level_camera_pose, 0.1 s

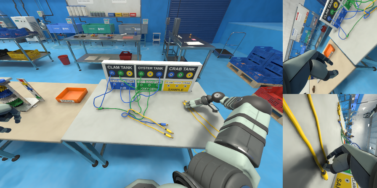R 359 557 484, -20 82 53, -95 -4 -30, 8, tips 12 25 105, 13 55 106, 5 36 63, -8 34 56. L -437 290 169, -21 98 0, 3 0 -100, 10, tips 12 -23 104, 13 -55 105, 5 -37 63, -8 -34 55. Base. Head -27 41. Camera 1369, 0 66 75, 100 0 0
R590639371480582553405496470008t500500500i500500500m500500500r500500500 L391572292479598500503500400010t500500500i500500500m500500500r500500500 B500500500 E500500

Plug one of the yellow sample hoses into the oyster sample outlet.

R590639371480583553405496470001t501505500i501494500r500500499 L391573292
